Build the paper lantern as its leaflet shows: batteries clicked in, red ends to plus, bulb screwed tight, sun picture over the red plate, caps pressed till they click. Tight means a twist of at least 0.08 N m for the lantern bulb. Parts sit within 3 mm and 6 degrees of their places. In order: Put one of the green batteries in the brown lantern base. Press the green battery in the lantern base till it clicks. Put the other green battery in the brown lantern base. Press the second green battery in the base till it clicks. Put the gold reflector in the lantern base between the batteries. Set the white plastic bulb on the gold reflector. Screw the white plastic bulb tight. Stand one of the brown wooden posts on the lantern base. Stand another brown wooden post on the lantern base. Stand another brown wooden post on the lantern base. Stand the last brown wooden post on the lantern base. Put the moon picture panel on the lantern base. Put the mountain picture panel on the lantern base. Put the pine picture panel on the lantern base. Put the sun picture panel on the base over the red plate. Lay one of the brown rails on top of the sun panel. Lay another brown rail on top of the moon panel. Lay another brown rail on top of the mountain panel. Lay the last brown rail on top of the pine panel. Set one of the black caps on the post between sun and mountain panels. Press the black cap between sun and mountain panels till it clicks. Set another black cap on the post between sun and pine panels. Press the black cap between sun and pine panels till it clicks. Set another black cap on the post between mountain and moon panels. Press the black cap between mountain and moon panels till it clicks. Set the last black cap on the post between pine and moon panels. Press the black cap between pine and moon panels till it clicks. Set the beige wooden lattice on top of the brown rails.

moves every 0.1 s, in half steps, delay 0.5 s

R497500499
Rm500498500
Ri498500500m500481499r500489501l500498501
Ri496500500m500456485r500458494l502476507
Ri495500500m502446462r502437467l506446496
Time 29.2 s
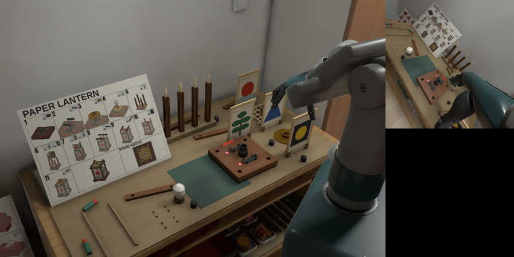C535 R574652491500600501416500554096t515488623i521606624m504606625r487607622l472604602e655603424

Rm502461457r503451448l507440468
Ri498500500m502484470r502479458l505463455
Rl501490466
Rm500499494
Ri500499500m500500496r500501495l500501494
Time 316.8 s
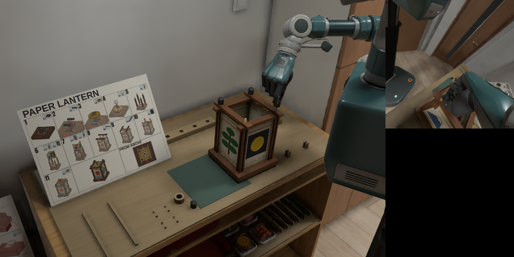C535 R564652505496600498445496417004t515534624i516562625m506545562r490543556l478541551e657606530

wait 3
R499502498
R499504498
R499506498498500501500
R499508498
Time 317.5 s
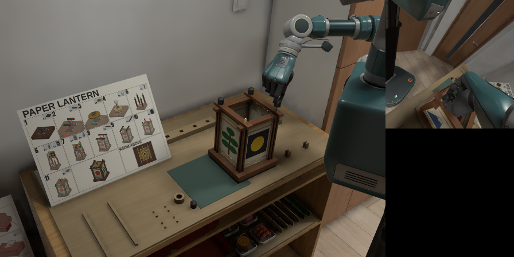C535 R565652505496600498445496417004t515534624i516562625m506545562r490543556l478541551e657606530

R499508498
R501508497
R501508497
R501508496
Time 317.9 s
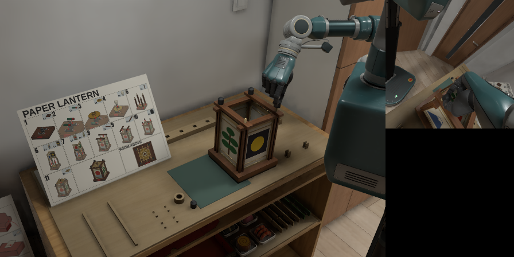C535 R564653505496600497445495417004t515534624i516562625m506545562r490543556l478541551e657606530

R499506496
hold
R501500497
R501500497
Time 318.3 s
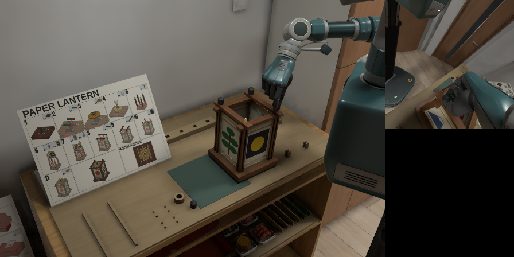C535 R564655505496600497445495417004t515534624i516562625m506545562r490543556l478541551e657606530

hold
Rt501509498i501492498
Rt499500500i500499500
Rt500499500i500501500
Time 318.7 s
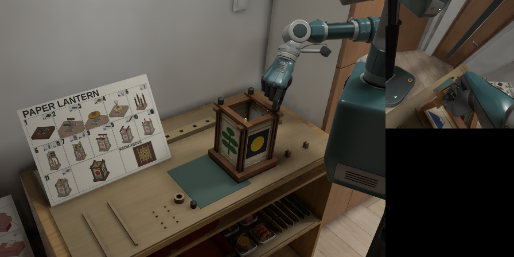C535 R564656505496600497445495417004t515534624i516562625m506545562r490543556l478541551e657606530

Rt500498500i500501500
Rt500498500i500502500
Rt500498500i500502500
Rt500495500i500504500m500499504r500500503l500500502
Ri499502500m500498507r500499504l500499503
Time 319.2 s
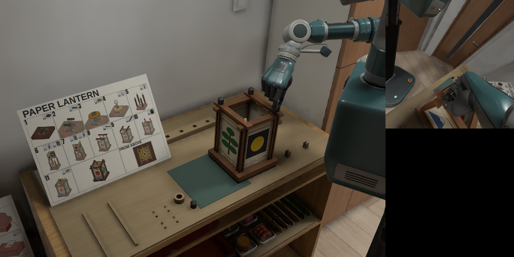C535 R564656505496600497445495417006t515533625i516563626m506545562r490543556l478541551e657606530

Rm500498508r500498507l501498506
Rm500498504
Rm500501504r500501503l500500503
Rm500501504r500500502l500500502
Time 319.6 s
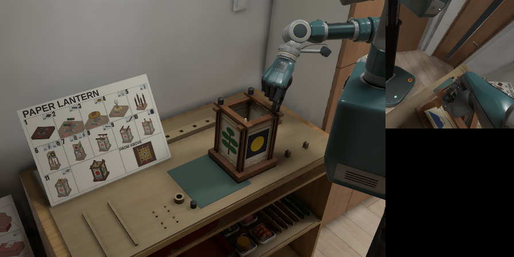C535 R564656505496600497445495417010t515530625i516565626m506545562r490543556l478541551e657606530

R501492497r500500502l500500502
R501478497502500499500
R501470496503500497500r500499501
R498474494506500494500r500499501
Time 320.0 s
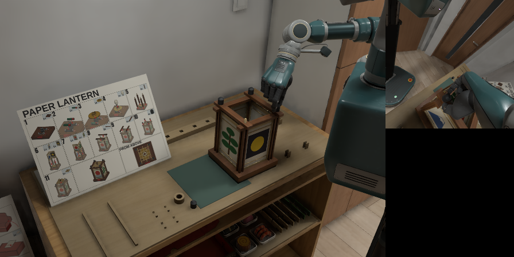C535 R564656505496600497445495417013t515526625i515567626m507542570r490541563l479539557e657606530

R498484494506500494500
hold
hold
hold
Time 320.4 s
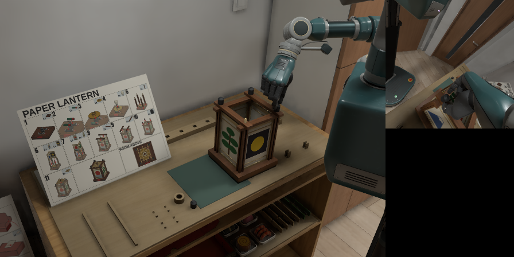C535 R565653505496600498445496417014t515526625i515567626m507543574r490541565l479539559e657606530

Rt500506500i501493500
hold
Rt500506500i501493500
Rt500506500i501493500
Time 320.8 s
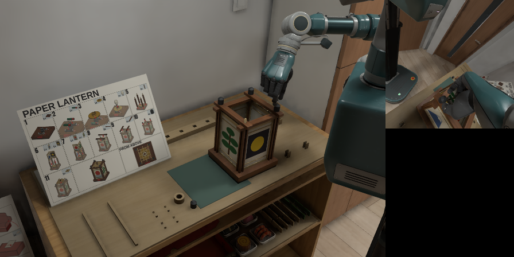C535 R564650505499600501445500417014t515526625i515567626m507543574r490540566l479539559e655607531

Rt500505500i500493500
Rt500506499i501493499
Rt500506500i501494499
Rt500505500
R501502496t500505500
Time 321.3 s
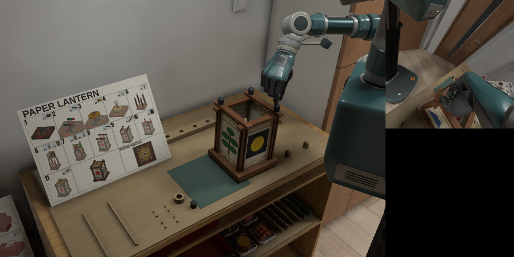C535 R564650505499600500445500417005t515532625i516560626m507543574r490540566l479539559e655607531

R501506496t501508497i501492497r500500499
R501508497t501509496i502489496m500500497r500500497l500500497
R501510497t501505498i501494498
R501510497m500500497r500500497
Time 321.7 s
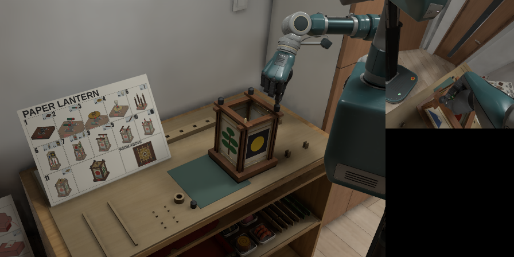C535 R564650505499600500445500417000t515539624i517552626m507543574r490540566l479539559e655607531

R501512497t501515495i502486495m500500497r500501498l500501498
R499518498t503525489i504476488m500500497r500501497l501501498
R499520498t503529486i504472485m500500497r500500497l501501498
R500500500500500500500t503527488i503475487m500500497r500500497l500501498
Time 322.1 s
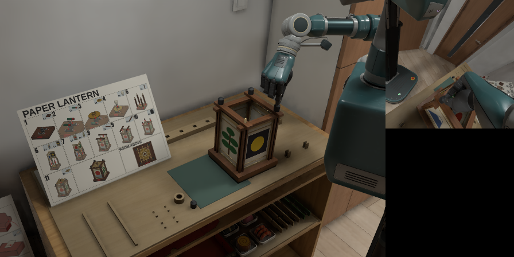C535 R564651505499600500445500417000t515541624i517551625m507543573r490540565l479539558e655606531

R500500500t503521492i503481491l500500498
Rt502509498i500494498m500501499r499501499l500500499
Rt503515495i502486494m500501500r499501500l500499501
Rt503510497i501492497m500501501r500501501
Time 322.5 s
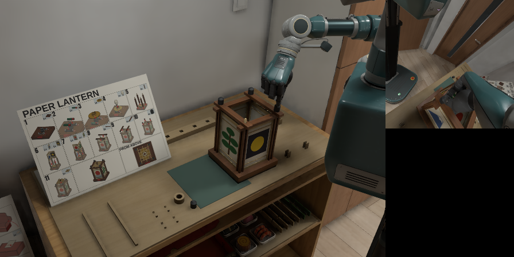C535 R564652504499600500445500417000t515540624i519549625m507543569r490541561l479540555e655606531

Rt503509497i501492497m500500502r500500502l500499502
Rm500500503r500500502
R501498497501500497500r500500502l501500502
R501488497e500486500
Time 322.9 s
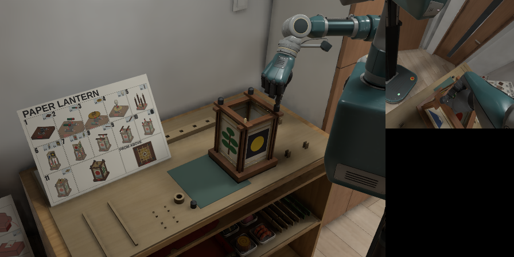C535 R564652505499600500445500417000t513540625i517549625m507543566r490541558l479541553e656606531

R499476498t502508498i501495498m500500501r500500501e502470499
R499464496t502509497i501493497r500499501e504460499
R501454496t503512496i502490496e504458499
R501444496t503513496i502488496m500500499r500500499l500500499e504456499
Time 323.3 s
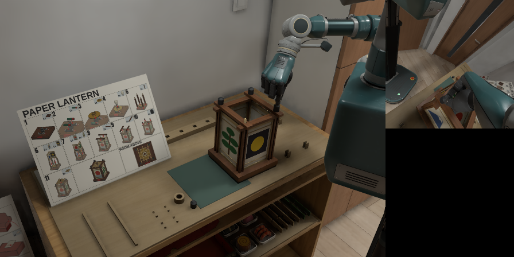C535 R564652505499600500445500417000t513540625i517550625m507544569r490541561l478540555e656606531

R501446497t502514495i502487495e504454499
R501452497t503514495i502485494m500500498r500501498e504454499
R499452498t503514495i502486495l500500499e504454499
R499454496t502507497i501493497m500500497r500500497l500501498e504454499
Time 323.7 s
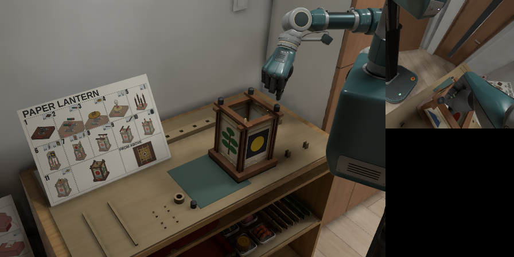C535 R564646505500600501445501417000t514541625i517551625m507544570r490541562l479540556e655601532

R501456496t502502499i501498499r500501498e503454497
R501456496m500500501r500500501l501500500e505454496
R501456497t502504498i501497499e503456497
R501458497e503458497
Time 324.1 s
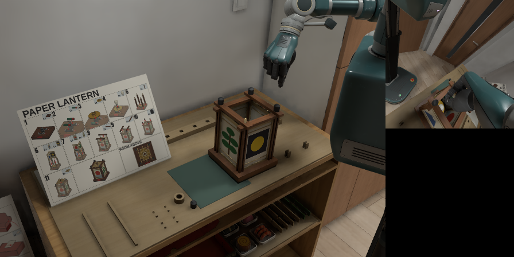C535 R565635505500600501445501417000t513542624i517551625m507544568r490541561l479540555e655592531

R499458498e504460499
R499460496e504460499
R501460496e503460497
R501462496e505460496
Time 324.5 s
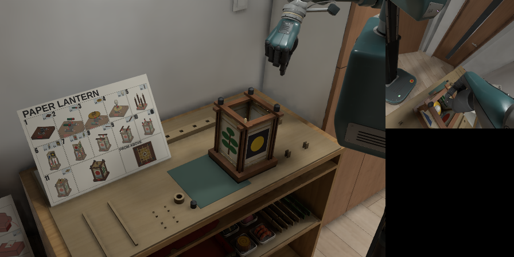C535 R564625505500600501445501417000t514541624i518552625m507544567r490542560l479540554e655582532

R501464497e505462496
R501466497e505464496
R501466497e504468499
R501472496e504468499
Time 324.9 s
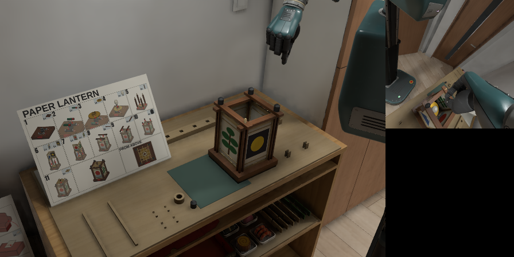C535 R564616505500600501445501417000t514541624i518552626m507544568r490541561l479540554e655573532

R499482496t501503499e504468499
hold
hold
R501498497
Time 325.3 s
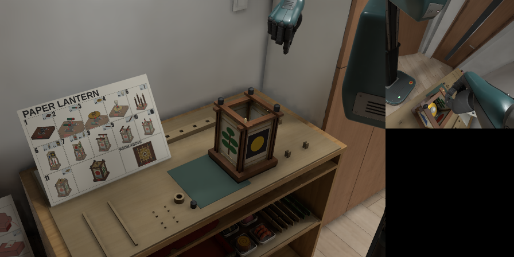C535 R564608505500600501445501417000t514541624i518552626m507544568r490541561l479540554e655565531

hold
Ri500497499
R496506493500498500500t501503499i501498499l500500501
R481526481500492500500t501496500i500505501m500500502r500499502l500500502
